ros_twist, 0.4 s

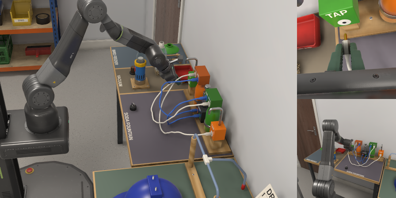R 715 122 97, 58 21 -79, 0 -97 -26, 13. Base. Camera 267 -1474 1209, 15 79 -60, 99 -16 3

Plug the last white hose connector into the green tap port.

twist: {linear: {x: 0.030, y: 0.000, z: 0.003}, angular: {x: 0.00, y: 0.03, z: -0.03}}
gripper: {position: 0.000}
cmd_vel: {linear: {x: 0.000, y: 0.000}, angular: {z: 0.000}}
